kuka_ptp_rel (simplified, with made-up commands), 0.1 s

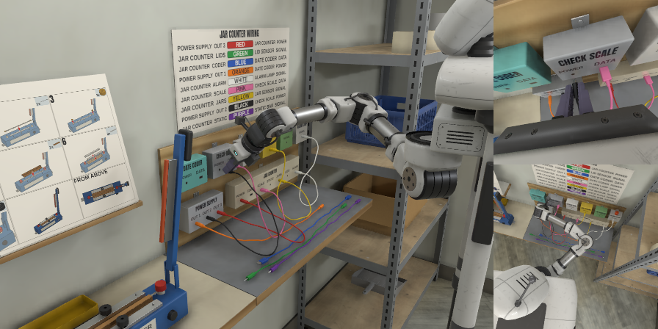R joints 51 108 -82 118 -114 80 81, 801 50 236, 68 -11 -73, -16 -99 0, 11. Torso joints 623. Base. Camera 174 1096 654, 45 -83 -32, -88 -47 -1

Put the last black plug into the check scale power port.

PTP_REL {A1 -0.21, A2 -0.07, A3 -0.14, A4 -0.61, A5 -0.05, A6 -0.28, A7 -0.47}
GRIP(0.0)
